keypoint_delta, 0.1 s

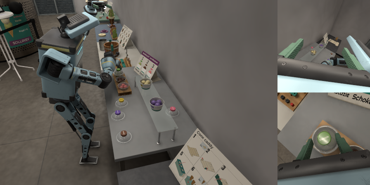R -208 789 1538, 25 83 50, 90 -1 -45, 62. L -293 263 1618, 61 8 -79, -78 -10 -62, 110. Base. Camera 915, 0 58 82, 100 0 0

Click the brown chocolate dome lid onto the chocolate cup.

R500485464510499502505501491 L500500500 B500500500
